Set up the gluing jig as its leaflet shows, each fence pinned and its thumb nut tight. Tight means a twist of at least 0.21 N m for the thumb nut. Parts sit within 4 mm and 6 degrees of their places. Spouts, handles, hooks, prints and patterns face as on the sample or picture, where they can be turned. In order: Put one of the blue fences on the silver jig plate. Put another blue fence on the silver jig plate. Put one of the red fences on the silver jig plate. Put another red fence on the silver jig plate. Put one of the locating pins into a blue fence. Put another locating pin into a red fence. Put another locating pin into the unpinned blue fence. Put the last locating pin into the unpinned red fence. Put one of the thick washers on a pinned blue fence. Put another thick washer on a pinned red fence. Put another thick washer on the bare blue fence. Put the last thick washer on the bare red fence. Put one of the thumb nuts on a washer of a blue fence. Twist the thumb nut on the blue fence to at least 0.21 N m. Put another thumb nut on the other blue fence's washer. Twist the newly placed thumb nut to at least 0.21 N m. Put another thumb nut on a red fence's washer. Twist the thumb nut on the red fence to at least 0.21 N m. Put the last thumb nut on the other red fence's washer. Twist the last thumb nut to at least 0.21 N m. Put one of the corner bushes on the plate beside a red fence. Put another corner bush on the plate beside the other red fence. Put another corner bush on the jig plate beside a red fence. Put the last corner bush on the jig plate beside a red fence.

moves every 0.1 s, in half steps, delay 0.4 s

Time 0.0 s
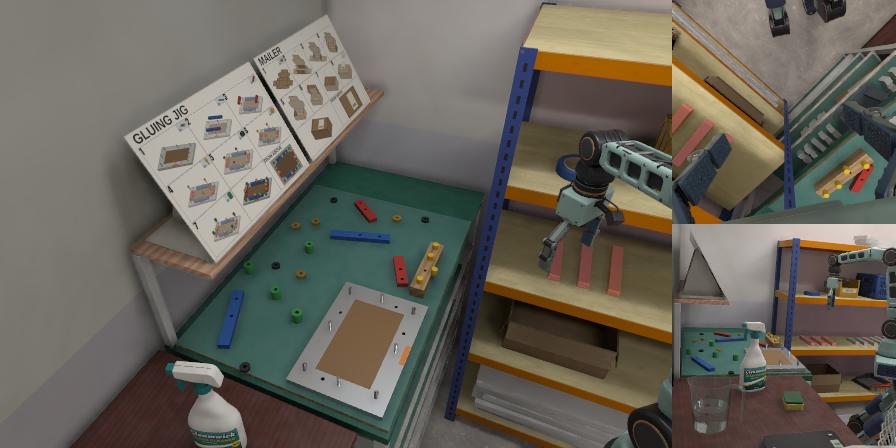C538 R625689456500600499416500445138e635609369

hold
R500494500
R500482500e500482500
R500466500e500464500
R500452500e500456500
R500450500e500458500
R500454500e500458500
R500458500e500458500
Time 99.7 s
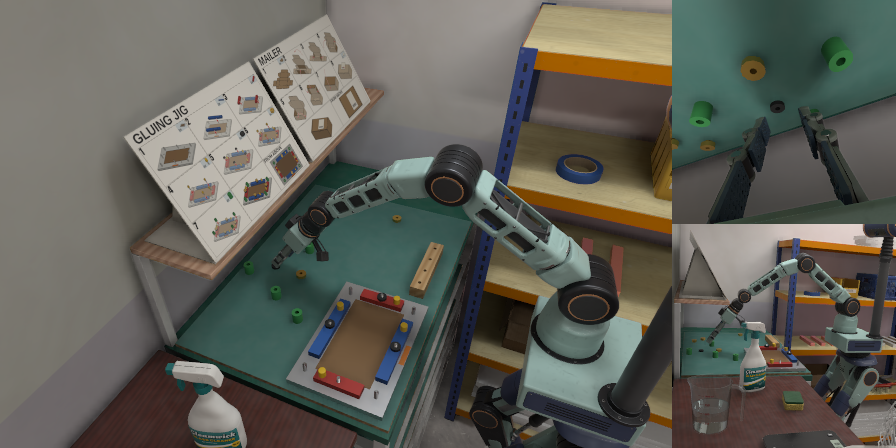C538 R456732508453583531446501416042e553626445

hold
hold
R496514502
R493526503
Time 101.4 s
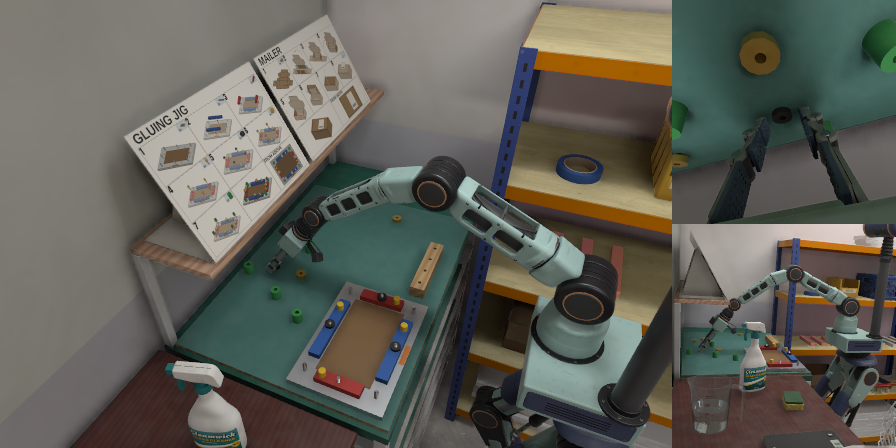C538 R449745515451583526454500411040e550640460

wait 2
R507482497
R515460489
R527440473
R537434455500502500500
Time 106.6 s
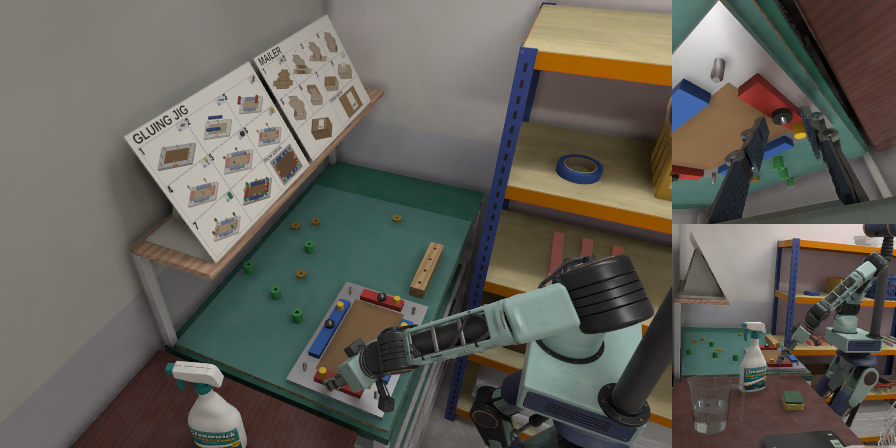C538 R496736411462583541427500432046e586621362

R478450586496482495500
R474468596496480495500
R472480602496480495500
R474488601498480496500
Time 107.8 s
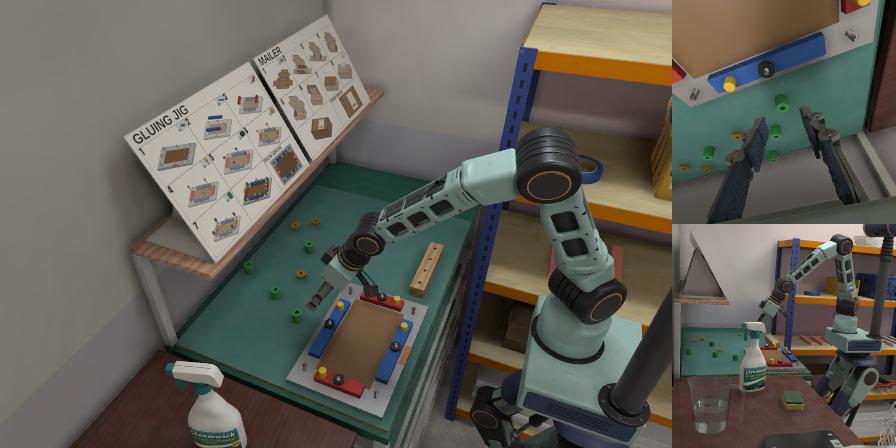C538 R484716455458588523453500412046e578600414

R476524600500480496500
R478532590500482496500
R479536577500484496500
R481544563499486498500
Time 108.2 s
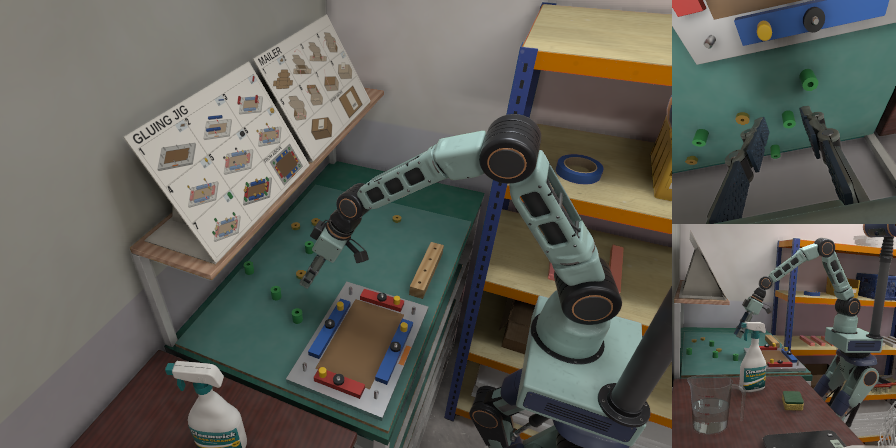C538 R478719477460591514468500405046e571606435

R487550549499490498500
R492548532500494500500
R495536513
R500520504
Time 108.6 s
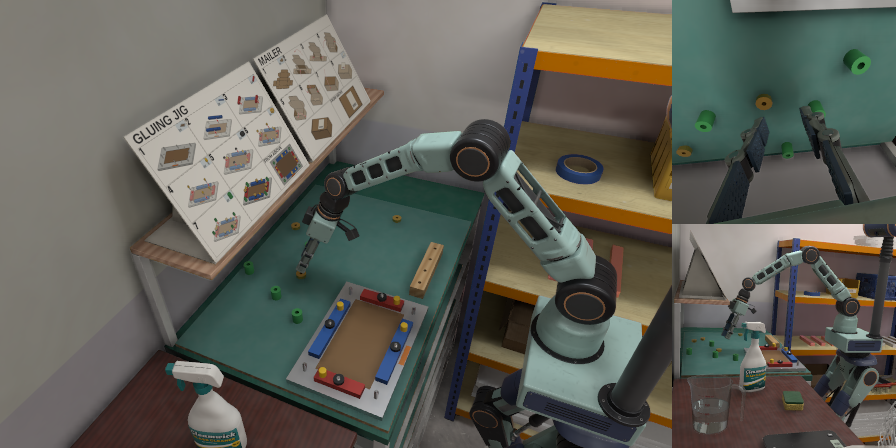C538 R472725497462592507481500402046e564616451

R500508500502500499500
hold
hold
R498516501
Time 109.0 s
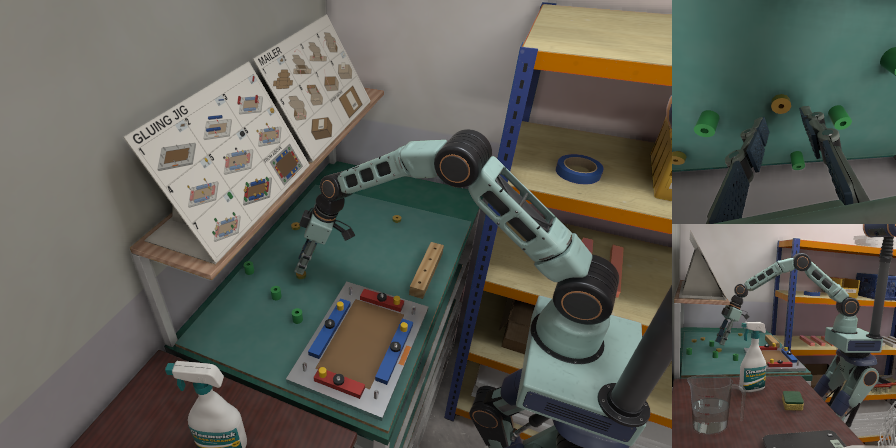C538 R470735504463593504487499401046e560625459

R492534501
R489538500
R491530500
R496514500
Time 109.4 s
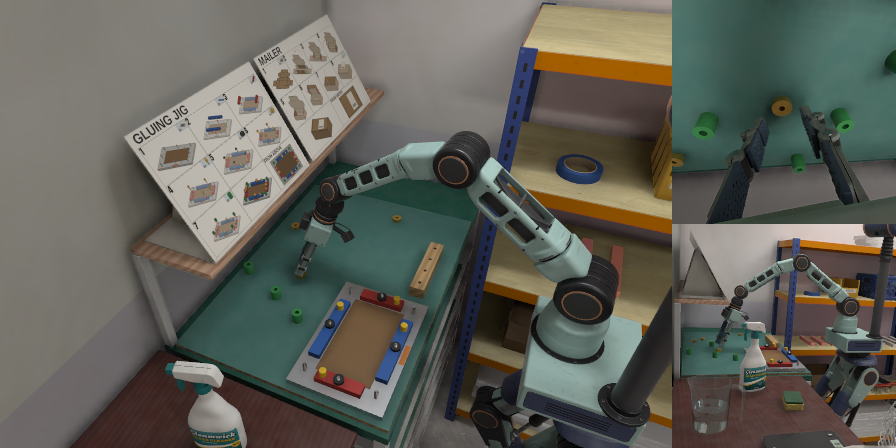C538 R470736504463593505487500401046e559626459

hold
hold
hold
R500502500500500500460
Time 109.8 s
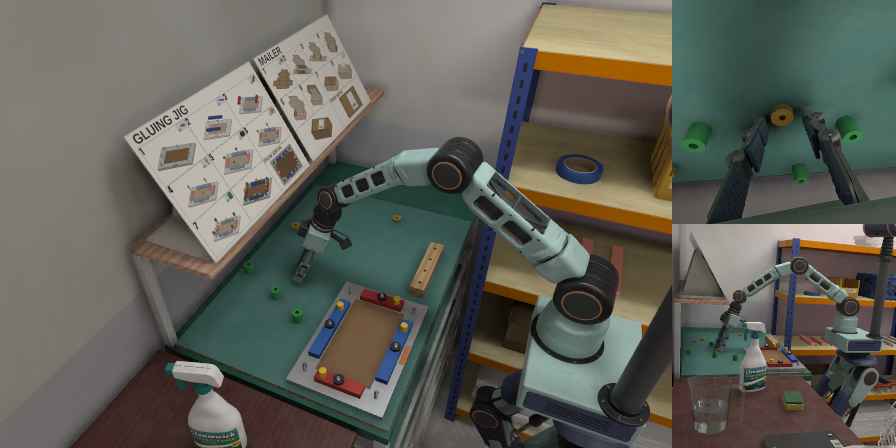C538 R468743504463593505487500401046e557630461

R500502500500500500460
R500500500500500500460
R500498500500500500464
hold
hold
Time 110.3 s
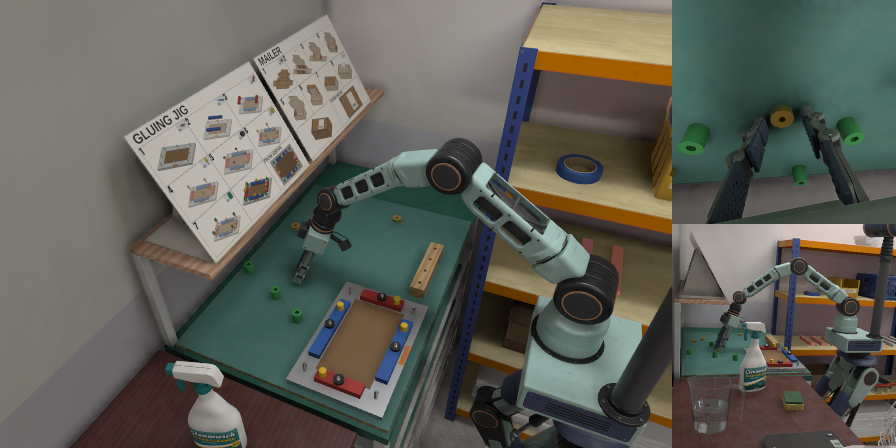C538 R468744504463593505487500401045e556630461

hold
hold
R506486493500494500500
R514472483500484500500
R526466458500464500500
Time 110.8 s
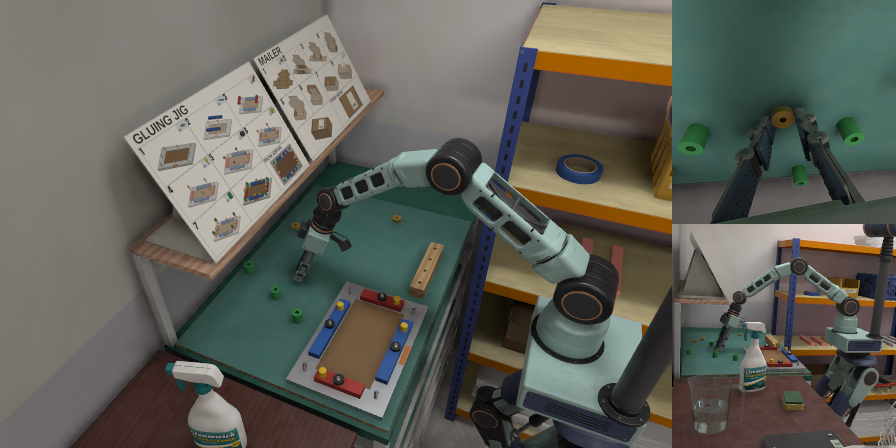C538 R468744504463593505487500401029e556630461

R533468431500442500500
R538472416500426500500e541468515
R537476410499420498500
R537480405499418498500
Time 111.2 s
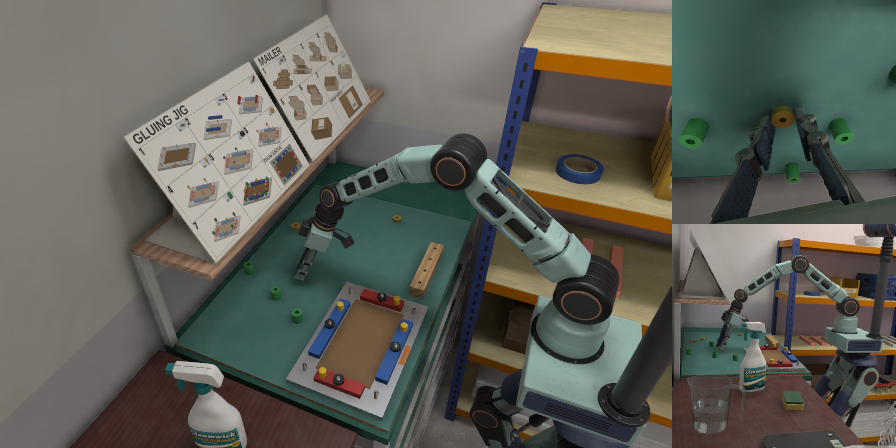C538 R470740502463593502496500400029e558628461

R537480405499416498500
R537480405497416499500
R535480404497416499500
R531484410499424498500
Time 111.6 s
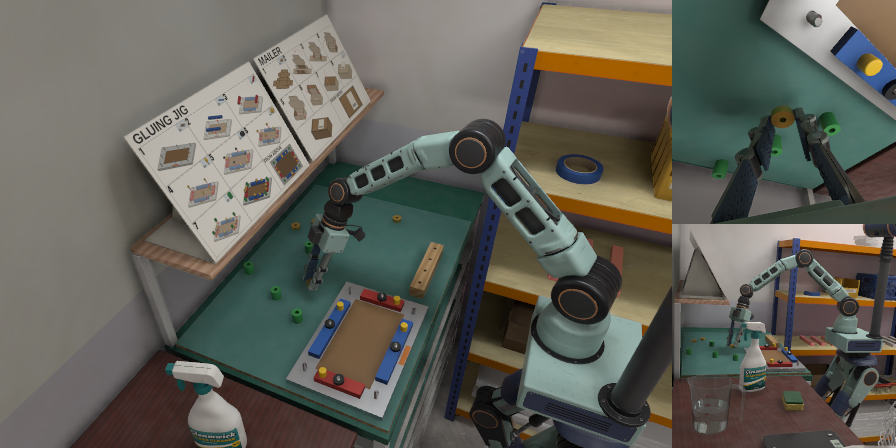C538 R478734483467593483549501413029e567620463

R527488421499434498500
R521498443499452498500
R512508468499472498500
R506508484
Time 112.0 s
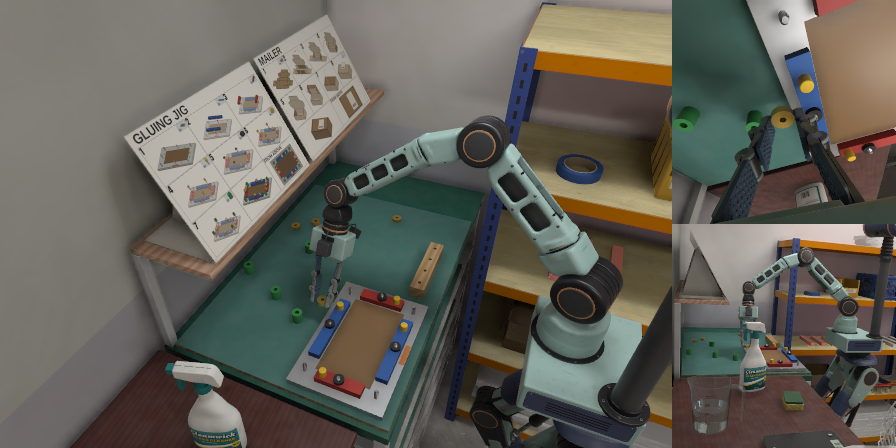C538 R486729463483593466590501457029e570619465

R500502496498496501500
hold
hold
R500508500
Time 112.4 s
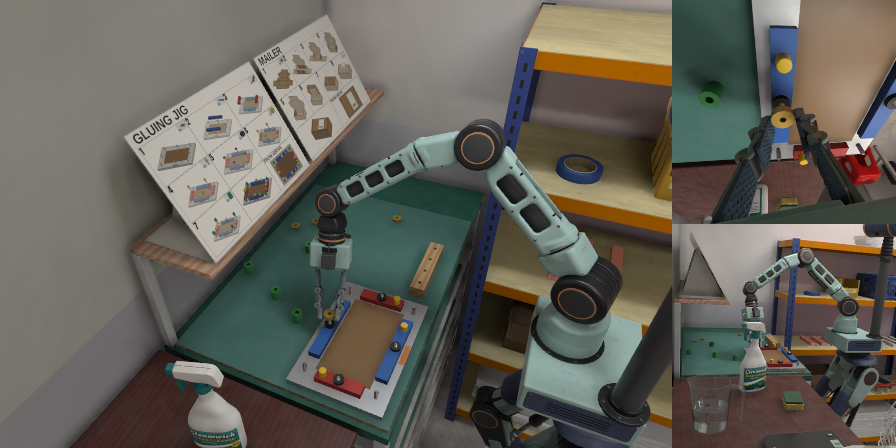C538 R490730452495593463599500487029e568619463

R500514500502502499500
R500516500
R500514500
R500508500
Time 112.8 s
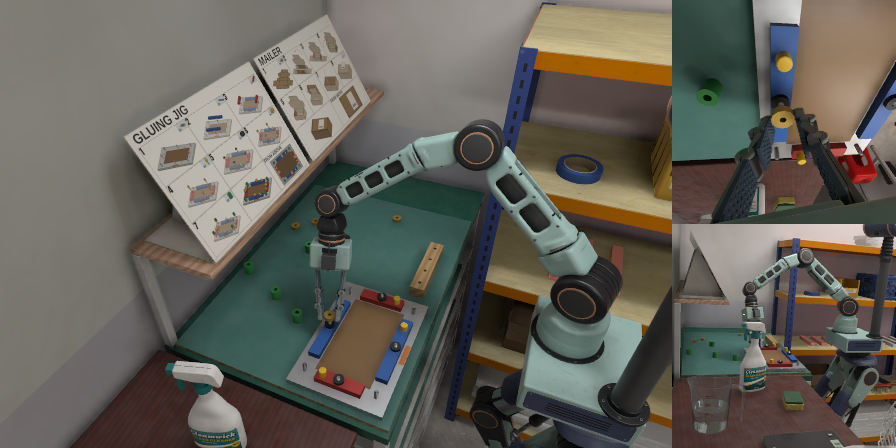C538 R490730452495593462599500488029e568620463

hold
hold
R500506500500500500510
R500506500500500500509
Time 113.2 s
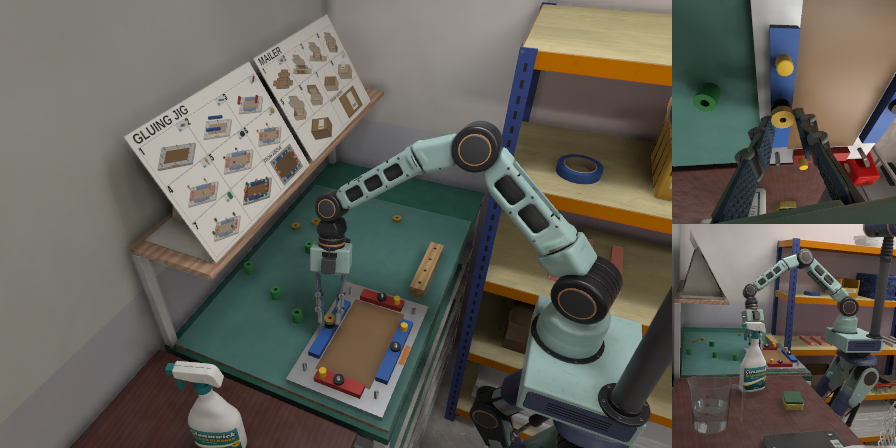C538 R490732452495593463599500487029e567621464

hold
hold
R500496500504490500500
R498496501511472500500
R500496500518448501500
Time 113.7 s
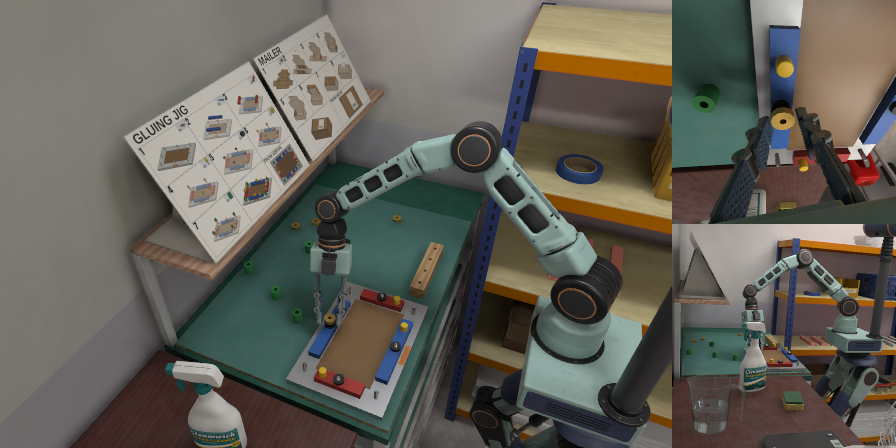C538 R490733452495593463599500487038e567621464

R500494500526426504500
R499494498530412509500
R499498498532406512500
R500504500527410517500
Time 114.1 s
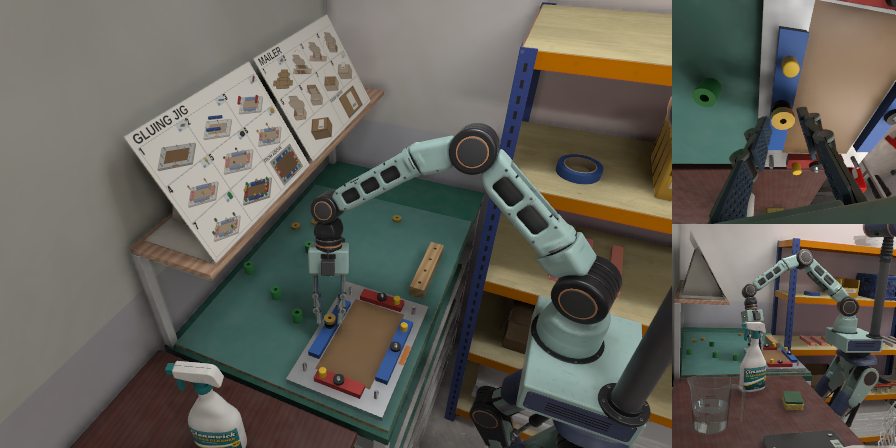C538 R490733452500595468600500501038e566621463

R500504500520426515500
R500502500512450512500
R500502500505476507500
hold
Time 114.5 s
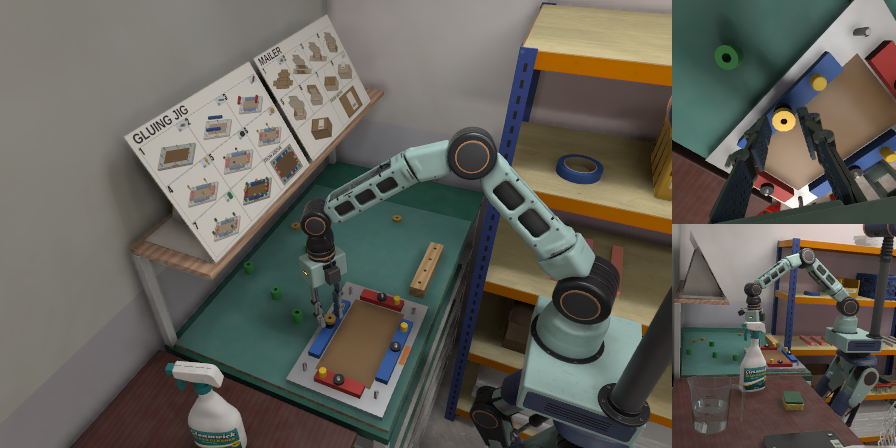C538 R490732452506599492578500562038e563620456

hold
hold
R500500500500530500462
R500500500500560500500
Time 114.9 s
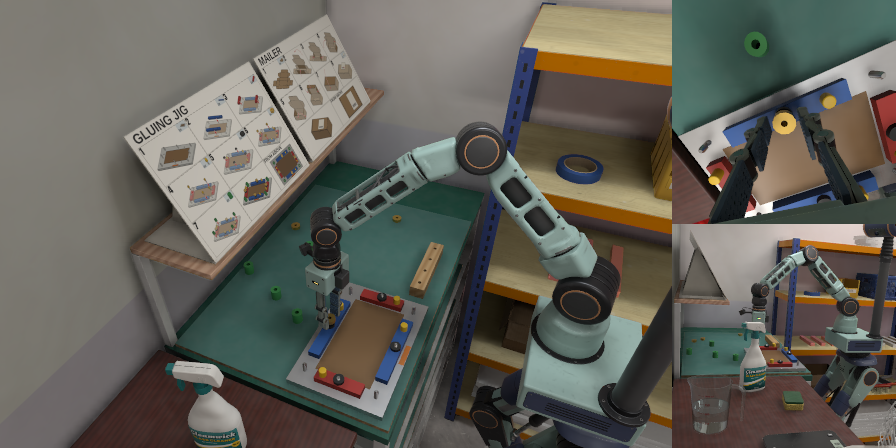C538 R490733452500600500554500584038e566616454

R501500497500586500500
R500500500500602500500
R500500500500610500500
R500500500498614501500
R500500500498616501500e491492460
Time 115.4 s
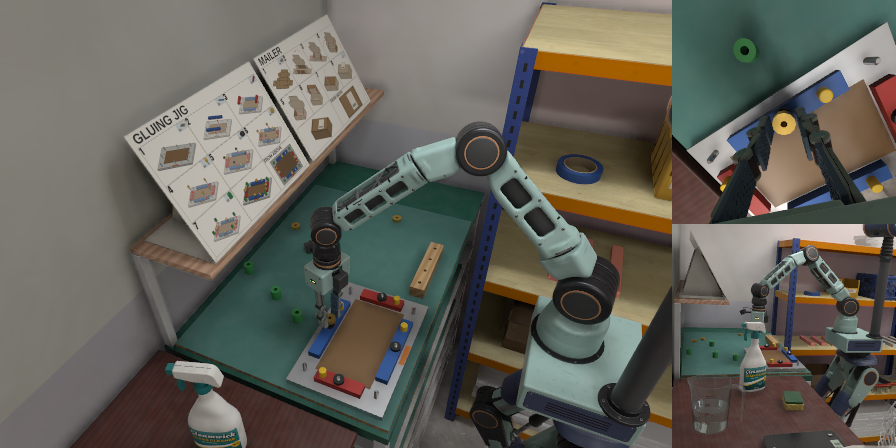C538 R490733452500600500572500570029e565616452

R500500500500616500500
R499500498502614499500
R499500498500616500500
R500500500500616500500
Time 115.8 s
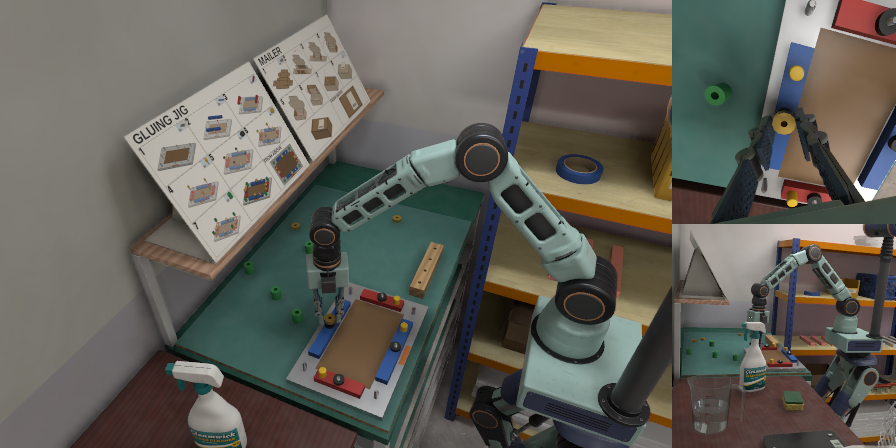C538 R490733452500600500600500497028e564614446

R500500500500614500500
R500500500500616500500
R500500500500616500500
R500500500498616501500
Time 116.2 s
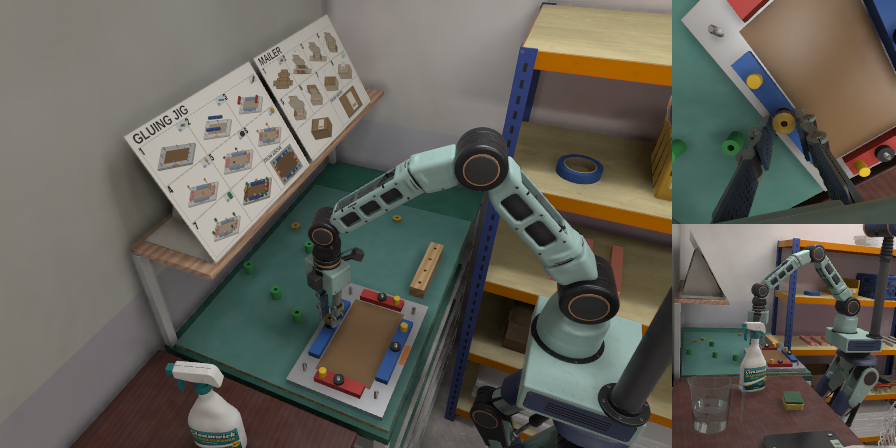C538 R490733452500600500561500421028e562613438

R500500500498614501500
R500500500498616501500
R500500500498614501500
R500500500498614501500
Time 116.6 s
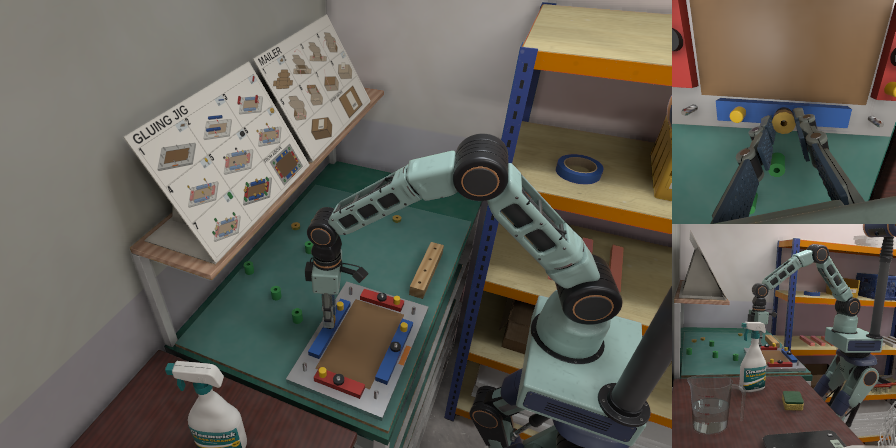C538 R490733452500600500480500402027e560613431

R500500500500614500500
R500500500500616500500
R500500500500616500500e490514461
R500500500500614500500
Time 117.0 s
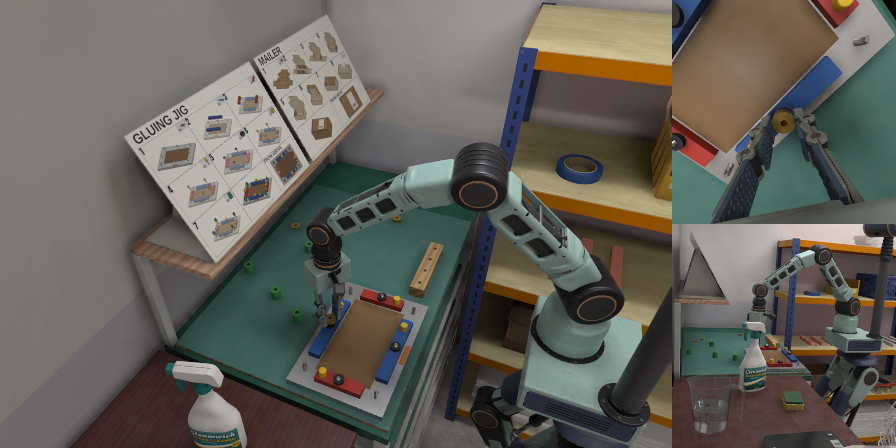C538 R490733453500600500412500453027e558614424

R500500500500614500500
R498500501498616501500
R498500501498610501500
R498500501500598500500
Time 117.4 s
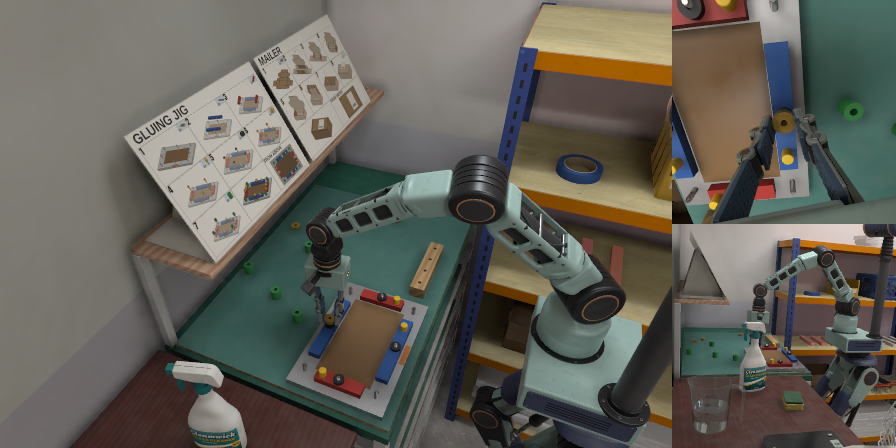C538 R490733453500600500407500536027e556617417

R498500501500580500500
R498500501500546500500
hold
R498500501500502500500
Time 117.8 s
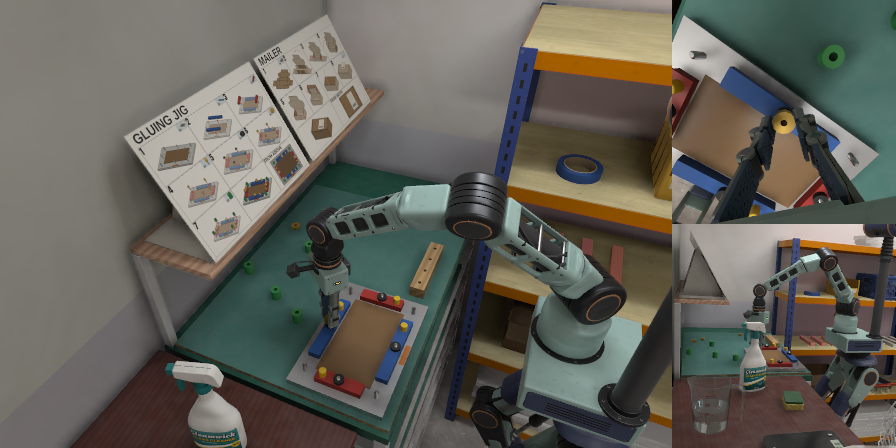C538 R490733453500600500466500594027e554620410

hold
hold
R498500501500472500510
R498500501500444500508
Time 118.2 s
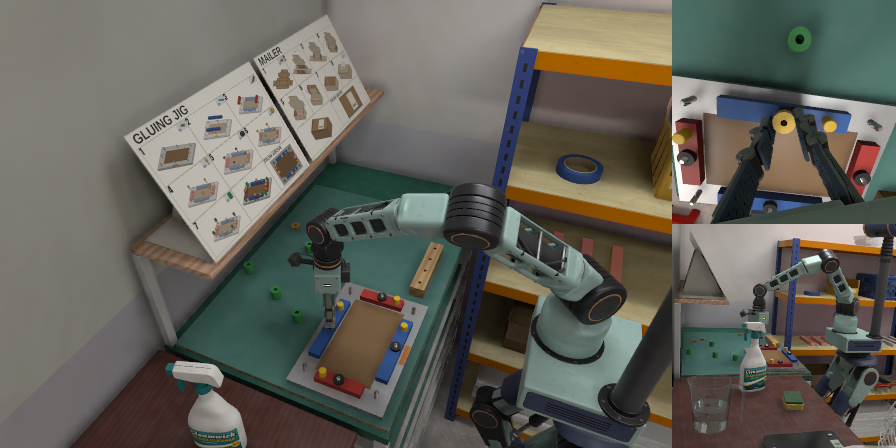C538 R490733453500600500503500600027e553621407

R498500501500420500500
R498500501500402500500
R498500501500392500500e509486525
R502500499500388500500
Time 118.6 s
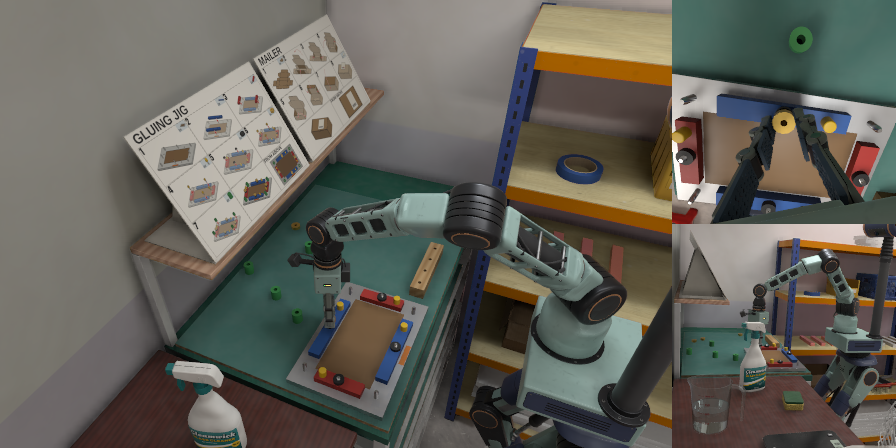C538 R490733453500600500496500600027e554621407

R501500497500390500500
R500500500501390502500
R500500500501392502500
R502498499502390499500
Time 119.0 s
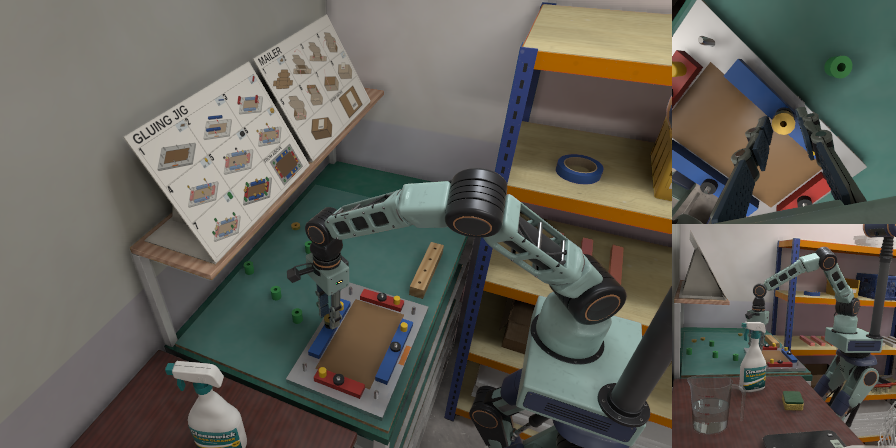C538 R490733453500600500434500575035e555618413

R500500500502390499500
R500500500500390500500
R501500502500392500500
R500500500500390500500
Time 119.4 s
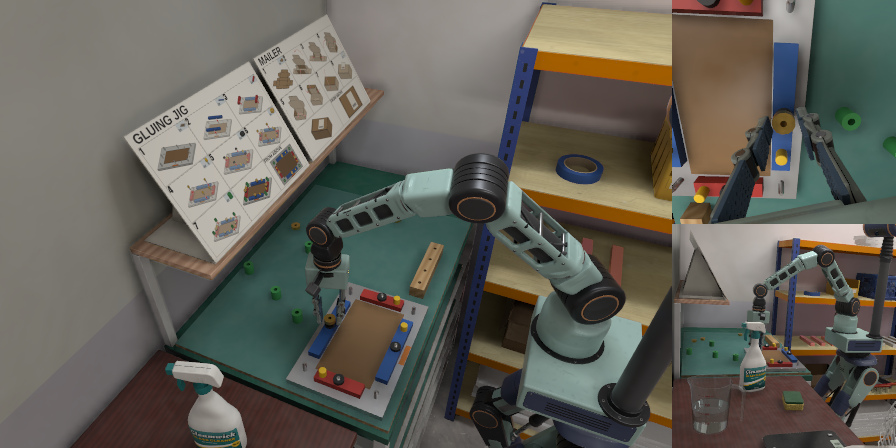C538 R490733452500600500400500502035e557615420

R500500500500390500500
R500500500502390499500
R500500500502390499500
R500500500500392500500
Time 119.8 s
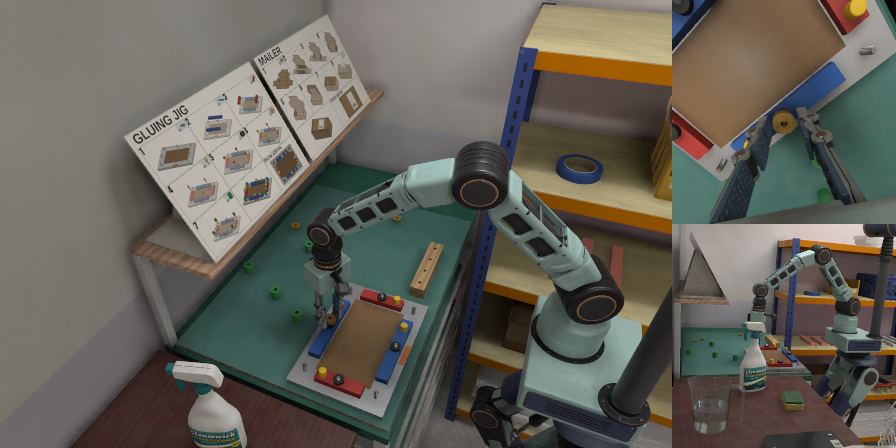C538 R490733452500600500431500428035e559614427

R501500502500392500500
R501500502500390500500
R500500500502392499500
R500500500502390499500
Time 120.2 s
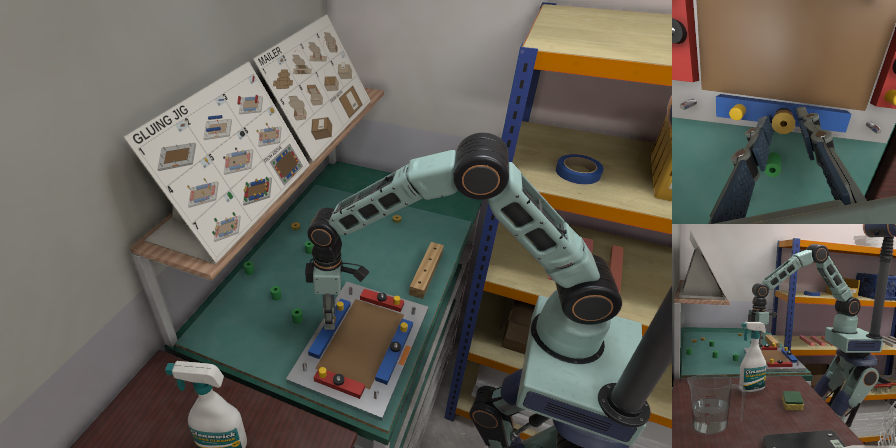C538 R490733452500600501507501400035e561613433

R500500500500392500500
R500500500499390498500
R500500500502390499500
R499502498500390500500e506506524
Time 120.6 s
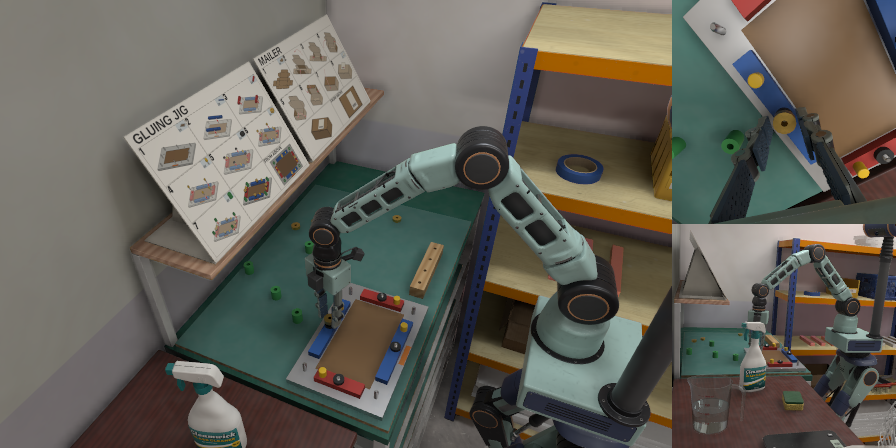C538 R490733452500600500578500438035e563613440

R500500500500392500500
R500500500500396500500
R500500500502406499500
R500500500502426499500
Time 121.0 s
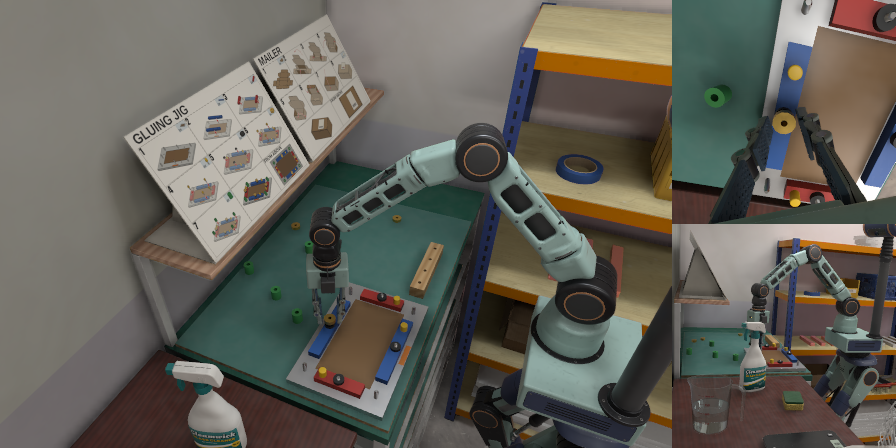C538 R490733452500600500599500515035e564614447

R499500498500458500500
R500500500
hold
hold
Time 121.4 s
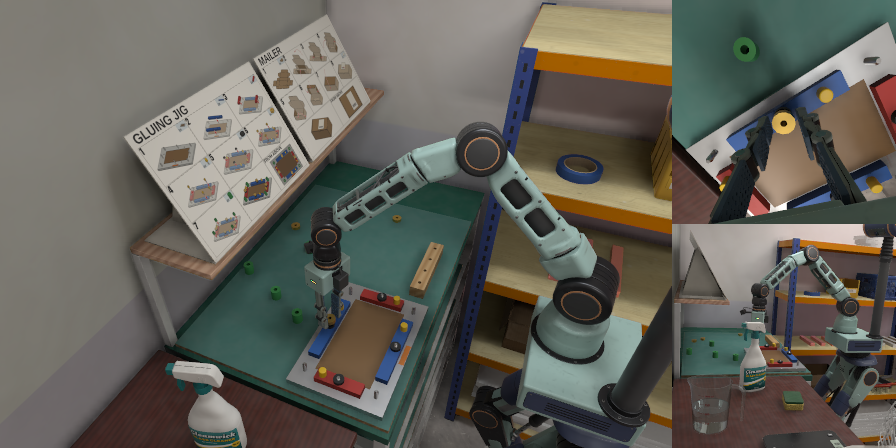C538 R490733452500600500560500580035e565616453

R500500500500526500465
R500500500500554500500
R500500500500580500500
R500500500498598501500
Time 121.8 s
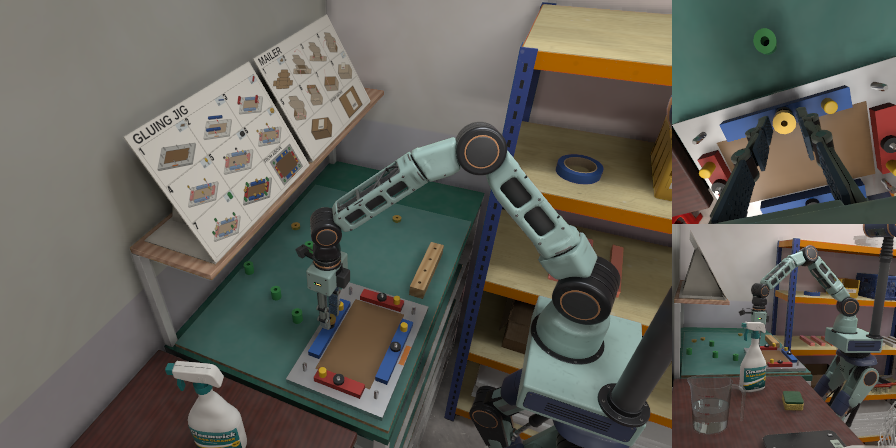C538 R490733452500600500544500590035e566616454

R500500500498606501500
R500500500500610500500
R500500500500610500500
R500500500500610500500
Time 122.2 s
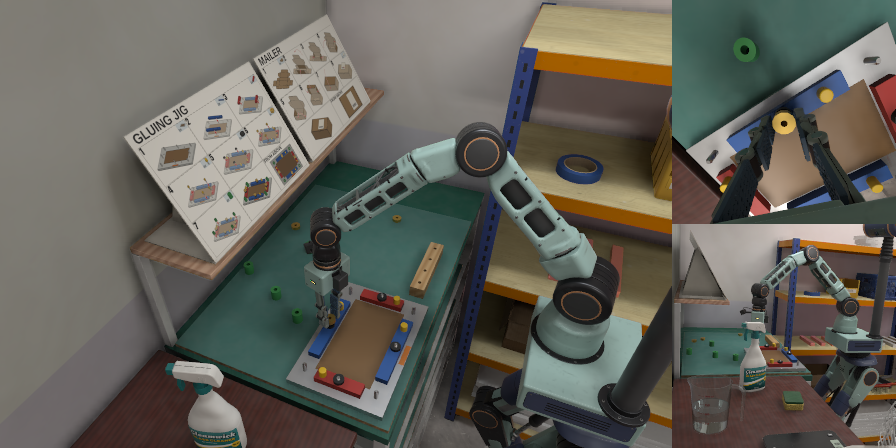C538 R490733452500600500573500568028e565616451

R499500498500610500500
R499500498500610500500
R500500500500610500500
R500500500500610500500
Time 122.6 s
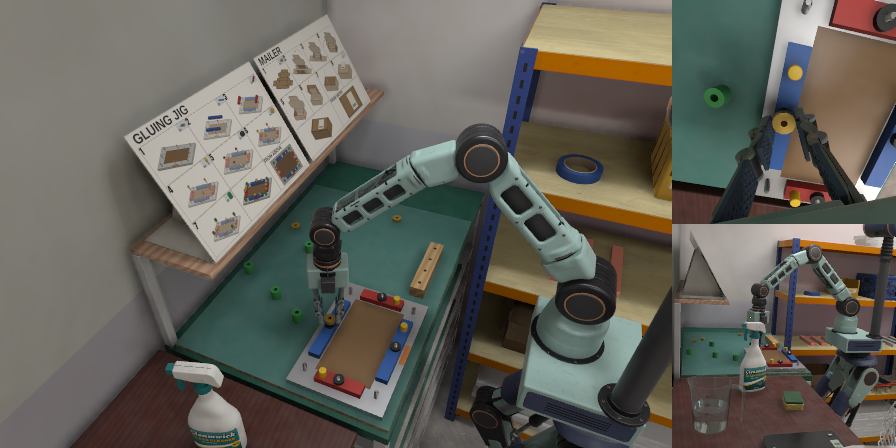C538 R490733452500600500600500494028e564614445

R500500500500610500500
R500500500500608500500
R500500500500610500500e490500463
R500500500498612501500
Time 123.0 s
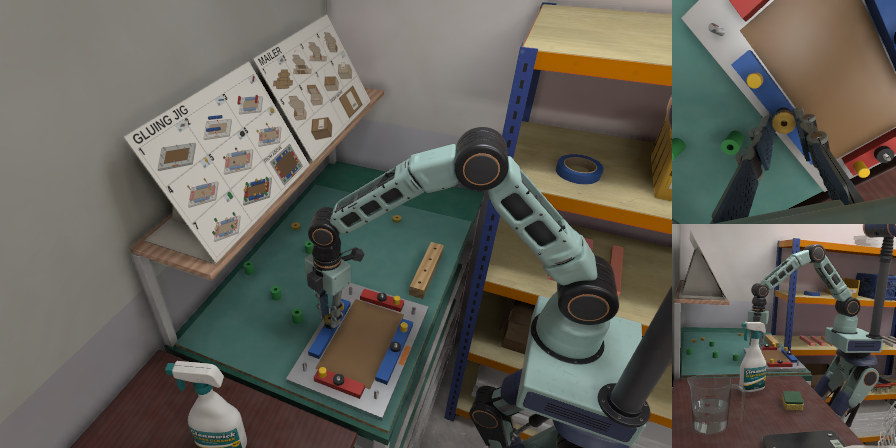C538 R490733452500600500563500422027e562613439

R500500500498608501500
R500500500500608500500
R500500500500610500500
R500500500500612500500
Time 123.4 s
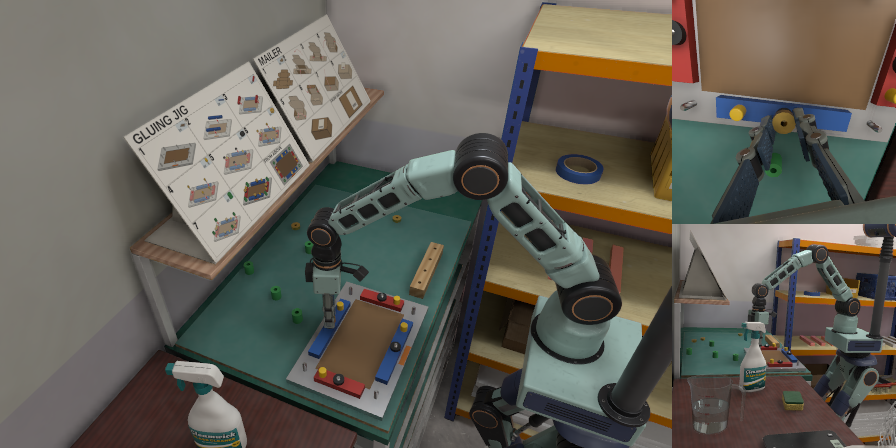C538 R490733452500600500485500401027e560613431

R500500500500612500500
R500500500498608501500
R500500500498608501500
R500500500500610500500
